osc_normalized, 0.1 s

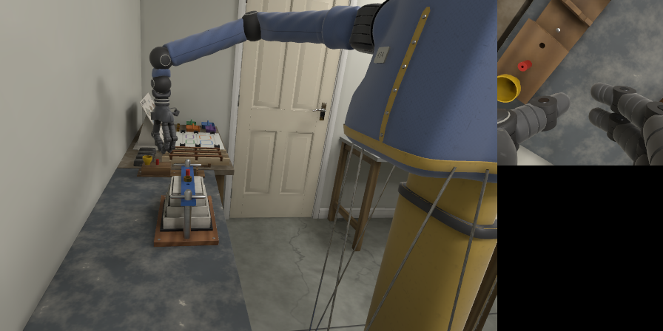R 725 -610 152, -4 4 -100, -59 81 5, 21, tips 0 -22 176, 15 21 178, -15 21 178. Camera 671 725 551, -22 -92 -33, -97 20 9

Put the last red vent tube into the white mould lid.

[0.035, -0.127, -0.064, -0.006, -0.002, -0.167, 0.73, 0.000, 0.000, 0.000, 0.000, 0.000, 0.000, 0.000, 0.000, 0.000]
